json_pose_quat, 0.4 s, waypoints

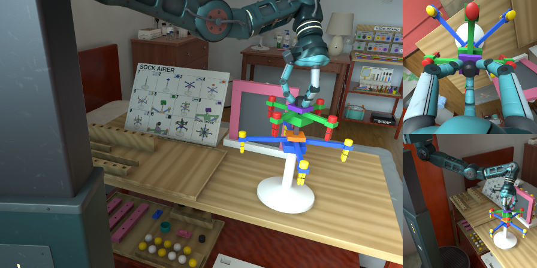R 254 -543 1090, 0 0 -100, 98 21 0, 30, tips 0 -23 153, 20 11 153, -20 12 153. Base. Camera -529 -294 1340, 91 1 -42, 3 -100 3
{"arm": {"position": [0.254, -0.543, 1.090], "rotation": [0.000, 0.630, 0.777, -0.001], "gripper": 0.030, "thumb": [0.000, -0.023, 0.153], "index": [0.020, 0.011, 0.153], "middle": [-0.020, 0.012, 0.153]}, "base": [0.000, 0.000, 0.000]}

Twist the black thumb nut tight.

{"arm": {"position": [0.255, -0.543, 1.090], "rotation": [0.000, 0.264, 0.965, 0.003], "gripper": 0.037, "thumb": [0.000, -0.027, 0.153], "index": [0.022, 0.013, 0.153], "middle": [-0.023, 0.013, 0.153]}}
